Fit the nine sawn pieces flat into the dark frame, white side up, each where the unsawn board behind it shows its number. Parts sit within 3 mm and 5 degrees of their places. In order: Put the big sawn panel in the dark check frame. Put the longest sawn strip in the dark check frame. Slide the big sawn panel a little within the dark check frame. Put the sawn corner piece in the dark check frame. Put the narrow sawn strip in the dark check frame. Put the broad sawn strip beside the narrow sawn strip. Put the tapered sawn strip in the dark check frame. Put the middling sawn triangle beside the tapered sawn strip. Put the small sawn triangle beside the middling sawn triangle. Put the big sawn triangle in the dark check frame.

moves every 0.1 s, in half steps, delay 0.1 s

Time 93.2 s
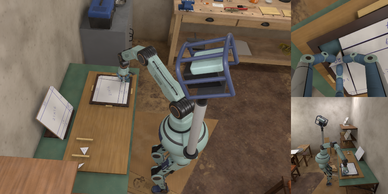C549 R475850597497600501417498444019t500482633i515509632m485509632e517736539

R494508498492500500500
R496506498
R498502500
hold
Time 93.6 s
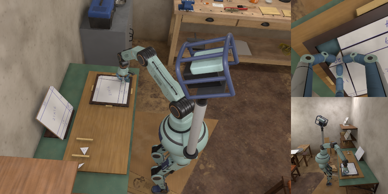C549 R474851597497600497417496444019t500482633i515509632m485509632e516739540

hold
Rt500505497i496496498m504495497
R500498500t500501499i499499499m501499499
R500496500t500499500i501501500m499501500
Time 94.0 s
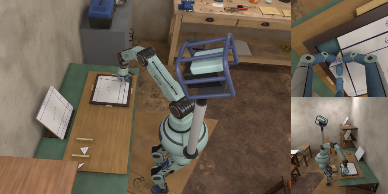C549 R474851597497600497417496444019t500481633i515508632m485509632e516739540

R500492500t500496500i503502500m497502500
R498482498t500495500i505503500m495503500
R494472492500502502500
R483468473504506506500
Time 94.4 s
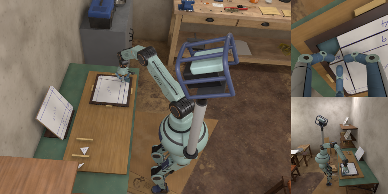C549 R474847596496600497417495445028t500477633i519511632m481511632e517736539

R470466451510508510500
R455466428519512521500
R446468408525516531500
R441472396521518531500
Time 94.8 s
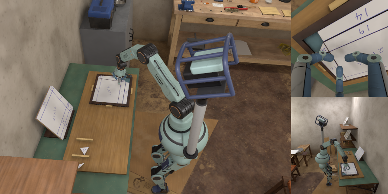C549 R466841585485598509414491450030t500476633i520511632m480512632e516725530

R439478391511516526500
R439484391501516520500
R439488389495516516500
R441492386491514512500
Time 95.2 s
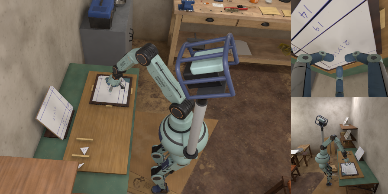C549 R452837561469593519410478461030t500476633i520511632m480512632e515713514

R443494384486512509500
R445494384484512507500
R449496382484514505500
R453498382486512505500
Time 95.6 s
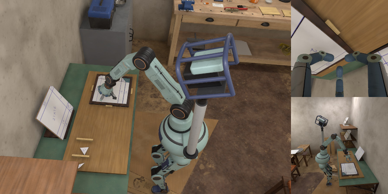C549 R440835536465593514409470473030t500476633i520511632m480512632e511711502

R455498378486512505500
R457498376484514505500
R461496378484514505500
R465498377484512505500
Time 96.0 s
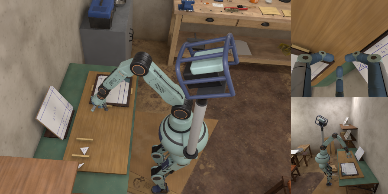C549 R430835509463593508408465486030t500476633i520511632m480512632e507711490

R468500373484512503500
R473500375484514503500
R476500373484514503500
R478502373484514501500
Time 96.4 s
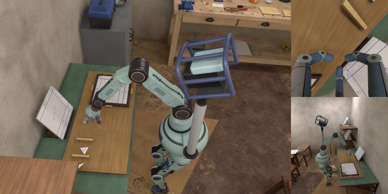C549 R423835482462592501408462499030t500476633i520511632m480512632e504711479

R482504371484514501500
R484504373484514497500
R486504372484514493500
R488508370487514485500
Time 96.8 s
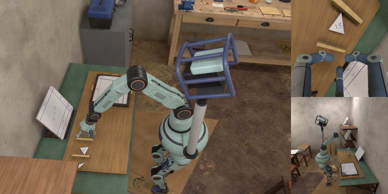C549 R419836454463593495408464514030t500476633i520511632m480512632e502714467

R490512372491516478500
R491516378497516468500
R491518386502516462500
R494520404506514464500
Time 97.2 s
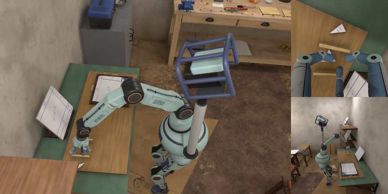C549 R417839423485599495405487528030t500476633i520511632m480512632e495729450

R497520422507512470500
R498516446505508482500
R499514466502506494500
R499508486
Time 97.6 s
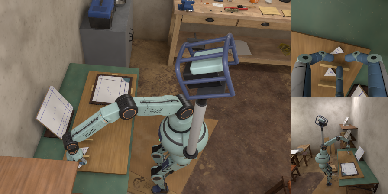C549 R417843411500600500406500534030t500476633i520511632m480512632e490742442

R500502496500500500500
hold
hold
R502520502t500502499
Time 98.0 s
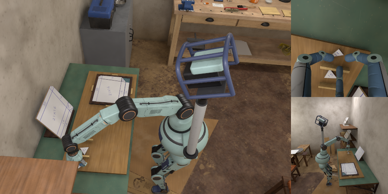C549 R417843410500600500406500534030t500476633i520511632m480512632e490745441

R506540504500498500500t500504499i497498499m502498499
R504546502t500503500i498499500m502498500
R502538502t500502499i498499499m502498499
R502528500t500499501i501500501m499501501
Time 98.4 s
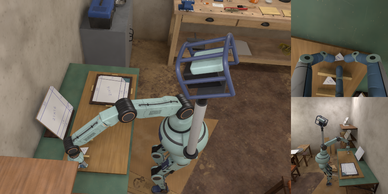C549 R418851410500600500406500534025t500480632i518510632m482510632e489748441

R500516500t500501499i497498499m502499499
R500508500t500499501i501500501m499501501
Rt500500501i500500501m500500501
Ri501501501m500500501
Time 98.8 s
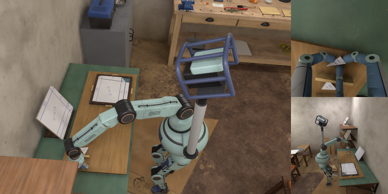C549 R418854410500600500406500534025t500479633i518510633m482510633e488750440

hold
Rt500505500i495498500m504498500
Rm504498500
Rt500505500i495497500m504498500
Rt500500499i499499500m501500500
Rt500502497i497498497m504498497
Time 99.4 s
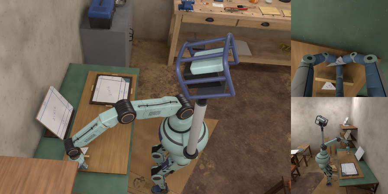C549 R418854410500600500406500534018t500483633i514509633m484509633e488750440

Rt500504497i495497496m506496496
R500500500t500503498
R500496500t500504498m506496496
R500492500
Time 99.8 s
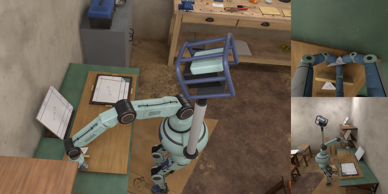C549 R418854410500600500406500534018t500483633i514508633m485509633e488750440

R502484506i494497496
R507476516500498500500
R514474535500496500500t500505497m507496495
R521474559500494500500
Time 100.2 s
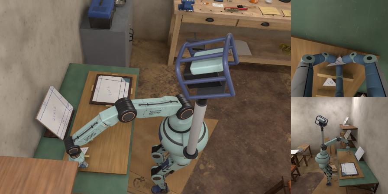C549 R419851412500600500406500533018t500483633i514508632m484509633e489746442

R528476583500492500500
R534480599500490498500m507495495
R539484612500488498500
R541486616500488500500i493496496m508495495
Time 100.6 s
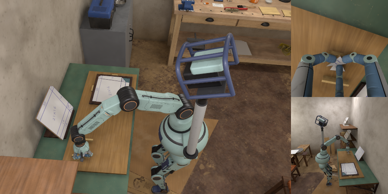C549 R425846429500600500404500527018t500483633i514508632m484509633e492733451

R541488618500490500500t500506496m509495494
R541490618502490498500
R541494618502488498500i493496495
R541494620502488500500
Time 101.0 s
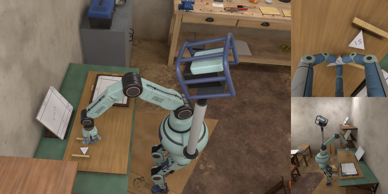C549 R435843458500600499402500518018t500483633i513508633m484509633e498719468

R541494618502488500500
R543496620500488498500
R543498620500488498500
R541498620502488500500
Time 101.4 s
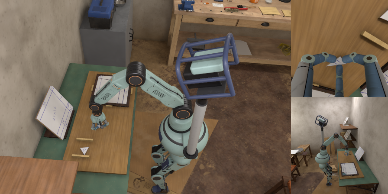C549 R443842481500600499400500510018t500483633i513508632m484509633e501715478

R541500618502490500500
R543500618502490498500
R541500620502488498500
R541500622502488500500
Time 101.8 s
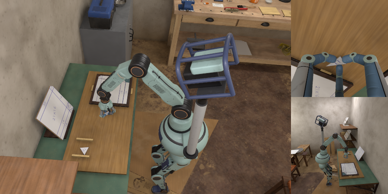C549 R454842510500600499400500500018t500483633i513508632m484509633e506712494

R541502618502488500500
R543502618502488500500
R541504618502488500500
R541504618500488500500
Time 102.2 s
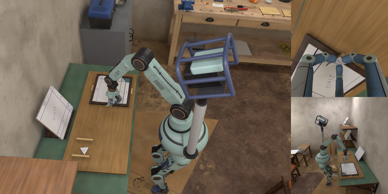C549 R462842533500600499400500492018t500483633i513508632m484509633e510713504

R543506620500488498500
R541506622502488500500
R541508618502490500500m509494493
R541508616502490500500
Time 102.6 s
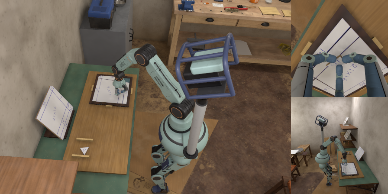C549 R473843563499600499402499482018t500483633i513508632m484509633e515719522

R539508612502490500500
R537510605502490500500
R532512589502490500500
R525514571502492500500
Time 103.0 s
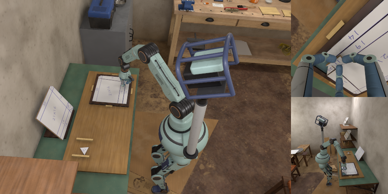C549 R480845584500600499403499475018t500483633i513508632m484508633e518725532

R516514549
R509514530502498500500
R507508514
Ri494496496
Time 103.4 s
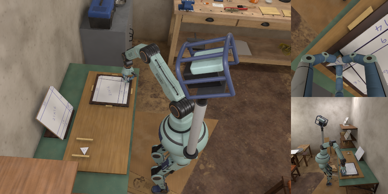C549 R484848596500600500404499472018t500483633i513508632m484508633e520731538

hold
hold
R498504498502500498500
R500506498504500498500
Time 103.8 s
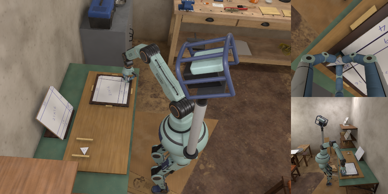C549 R485848596500600500404500471018t500483633i513508632m484508633e521731539

R500508496502500498500
R500508496
R502508496500500502500
R504504496498500504500
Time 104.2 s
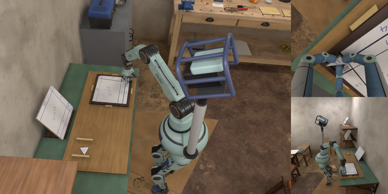C549 R485850595501600502404501471018t500483633i513508632m484508633e520732538

R504502496496500506500
R504504498496500508500
hold
hold
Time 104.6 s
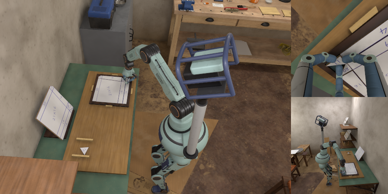C549 R485851595497600500404497471018t500483633i513508632m484508633e521731539

hold
Rt500503498i497498498m505497497
Rt500501500i499500500m501500500
Rt500498500i502501500m498501500
Rt500495500i504502500m496502500
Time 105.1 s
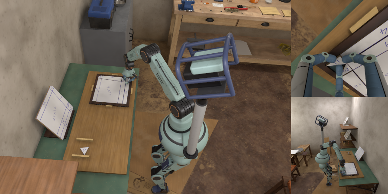C549 R485851595496600500404496472018t500483633i513508632m484508633e521731539

Rt500490500i509505500m492505500
Ri508505500m494504500
Rt500496500
hold
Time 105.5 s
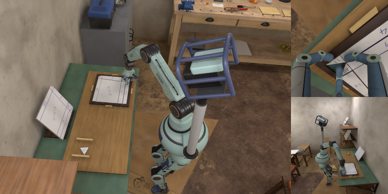C549 R485851595496600499404496472034t500474633i520512632m478512633e521731539

hold
hold
R500498500
R500494500
R500486500
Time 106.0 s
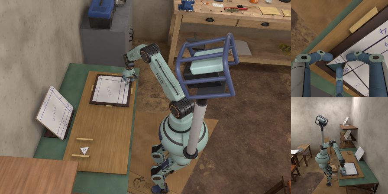C549 R485851595496600499404496472037t500473633i523513632m477513633e521731539

R498478498500498500500
R487472489504496502500
R473466473508490506500
R456466452517484513500
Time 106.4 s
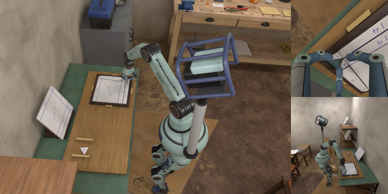C549 R482845592494600502406495468037t500473633i523513632m477513633e521725535

R443468436529480523500
R435470421531476525500
R430474411525472521500
R428482407515472513500
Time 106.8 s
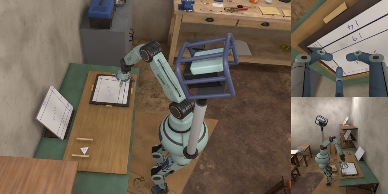C549 R470839578478596519413489452037t500473633i523513632m477513633e520715524

R426488403508474508500
R428492401504474504500
R432492399502474500500
R435494395500474500500
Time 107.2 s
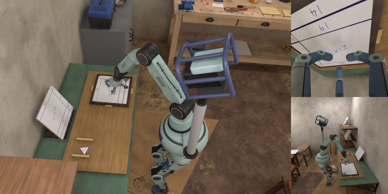C549 R452836554469593519426490433037t500473633i523513632m477513633e514710508

R439496393500474500500
R443496390500474500500
R445496388500476500500
R449498386498476500500
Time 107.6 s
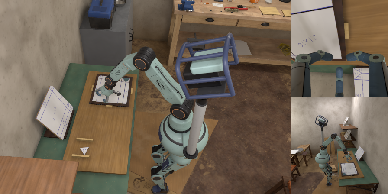C549 R440835531467593514440490420037t500473633i523513632m477513633e510710498

R453500384498474500500
R459500386500474500500
R463500383500476502500
R467500381500476502500
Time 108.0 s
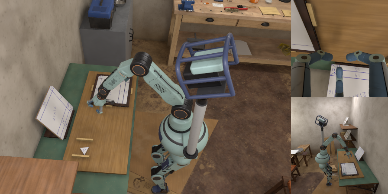C549 R431835508465593508454491412037t500473633i523513632m477513633e507710490

R471500379500474500500
R477502379500472500500
R479504379500472498500
R481506377500472494500
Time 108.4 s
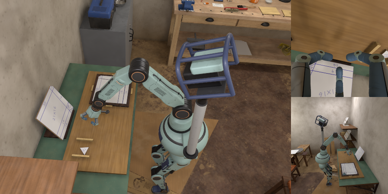C549 R425836482464593502473491404037t500473633i523513632m477513633e504711479

R485508379501472488500
R489512382503472480500
R491516388505474468500
R492520402504476464500
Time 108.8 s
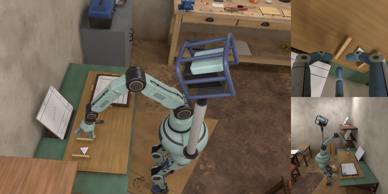C549 R422838456476597498492496400037t500473633i523513632m477513633e500716467

R495520420505478466500
R497518442505484474500
R500516462501490486500
R501512478500494494500
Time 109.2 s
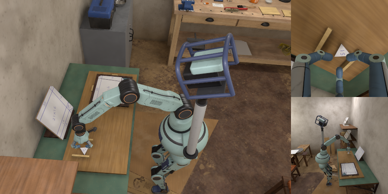C549 R422842439499600500507500400037t500473633i523513632m477513633e492731456

R500506492
hold
hold
hold
hold
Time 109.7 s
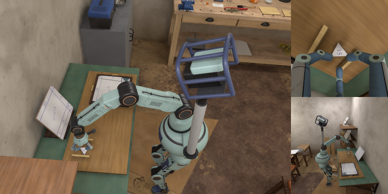C549 R422843438500600499507499400037t500473633i523513632m477513633e491732456

hold
hold
R498500502
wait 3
R504520502
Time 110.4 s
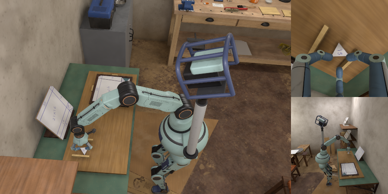C549 R421843438500600499507499400037t500473633i523513632m477513633e491732456

R506542502
R504546502500500502500
R502540502
R502528500
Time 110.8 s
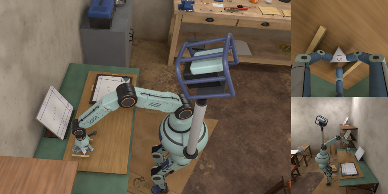C549 R422852439499600499507499400037t500473633i523513632m477513633e489736455

R500518500
hold
hold
hold
Rt500506500i496498500m505498500
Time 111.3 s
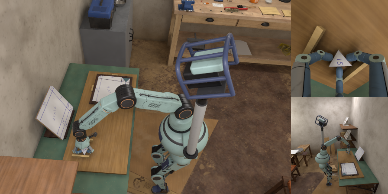C549 R422854439499600499507499400037t500473633i523513632m477513633e488737455

hold
Rt500505500i496497500m504498500
Rt500499500i500499500m501499500
Rt500501498i497498498m503498498
Rt500502498i495497497m505497497
